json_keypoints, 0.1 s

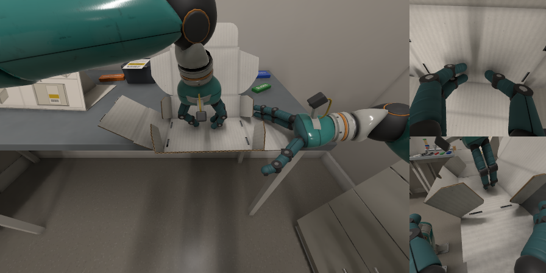R 431 -125 783, 18 93 -31, 98 -19 0, 126, tips 0 -102 126, 12 102 129, -12 101 129. L 484 3 780, 27 -7 -96, -1 100 -8, 31, tips 0 21 143, 12 -27 145, -12 -26 146. Base. Head 0 45. Camera 188 0 1019, 71 0 -70, 0 -100 0
{"right": {"points": [409.4, -237.1, 820.1, 359.1, -111.4, 782.5, 502.7, -138.8, 782.9], "thumb": [0.0, -101.9, 125.7], "index": [11.5, 101.8, 128.9], "middle": [-11.5, 101.1, 129.4]}, "left": {"points": [451.3, 11.6, 895.0, 483.8, 27.9, 777.9, 484.4, -22.5, 781.9], "thumb": [0.0, 21.2, 143.0], "index": [11.5, -27.1, 145.3], "middle": [-11.5, -25.8, 146.3]}, "base": [0.0, 0.0, 0.000], "head": [-0.001, 0.783]}

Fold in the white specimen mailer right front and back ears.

{"right": {"points": [431.3, -229.0, 819.2, 378.3, -104.4, 781.7, 522.4, -128.6, 782.1], "thumb": [0.0, -102.1, 125.7], "index": [11.5, 102.3, 128.4], "middle": [-11.5, 102.1, 128.8]}, "left": {"points": [450.3, 14.4, 880.0, 481.4, 35.4, 762.7, 482.2, -19.8, 766.1], "thumb": [0.0, 26.1, 145.7], "index": [11.5, -25.7, 146.3], "middle": [-11.5, -25.3, 146.6]}, "base": [0.0, -0.1, 0.000]}
